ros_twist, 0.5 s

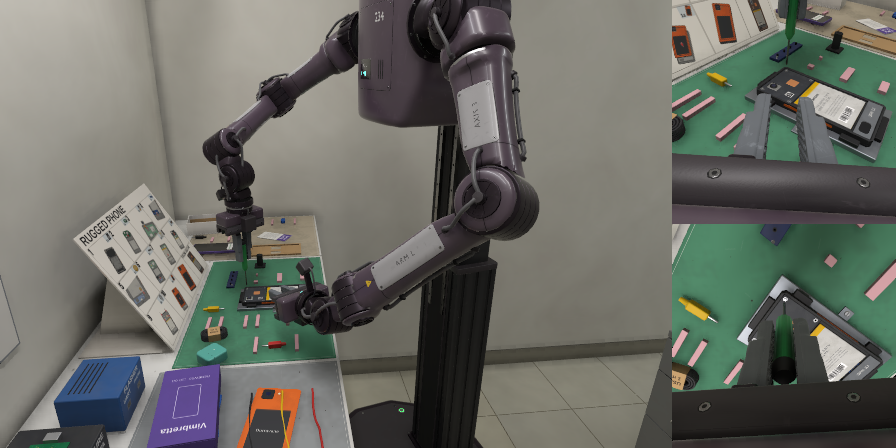R 409 -178 112, 0 0 -100, -88 -48 0, 14. L 354 6 90, 31 -93 -21, -95 -31 0, 20. Base. Camera 504 862 562, -30 -89 -34, -95 32 0

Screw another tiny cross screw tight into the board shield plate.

right_twist: {linear: {x: 0.004, y: 0.006, z: 0.005}, angular: {x: 0.00, y: 0.01, z: 1.94}}
right_gripper: {position: 0.000}
left_twist: {linear: {x: 0.000, y: 0.000, z: 0.000}, angular: {x: 0.00, y: 0.00, z: 0.00}}
left_gripper: {position: 0.020}
cmd_vel: {linear: {x: 0.000, y: 0.000}, angular: {z: 0.000}}
